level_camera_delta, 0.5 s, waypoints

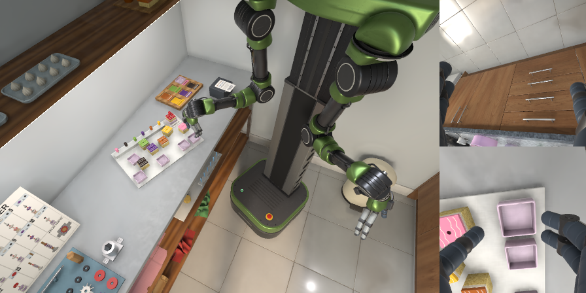R -177 1045 873, 0 100 1, 66 0 -75, 63, tips 0 -41 145, 12 39 146, -12 39 146. L 532 905 300, 8 90 -42, 84 16 52, 126, tips 0 75 145, 12 -74 147, -12 -74 147. Base. Camera 1119, -2 81 59, 100 3 0

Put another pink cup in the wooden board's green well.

R502504489499500500501t500500500i500500500m500500500 L500500500 B500500500
